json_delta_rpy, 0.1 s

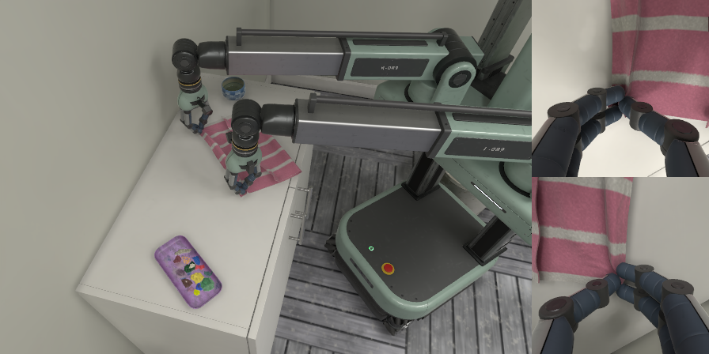R 672 -458 25, 2 0 -100, 98 17 2, 0, tips 0 -9 146, 12 4 147, -12 3 146. L 662 -202 25, 8 -4 -100, -99 6 -8, 0, tips 0 7 146, 12 -4 147, -12 -5 148. Camera 900 336 835, -30 -52 -80, -86 51 -1

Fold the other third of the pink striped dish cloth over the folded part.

{"right": {"position": {"x": 6.1, "y": -1.0, "z": 0.8}, "rotation": {"roll": -0.2, "pitch": -1.1, "yaw": 0.0}}, "left": {"position": {"x": 7.3, "y": -1.3, "z": 0.4}, "rotation": {"roll": -0.9, "pitch": -1.3, "yaw": 0.0}}}
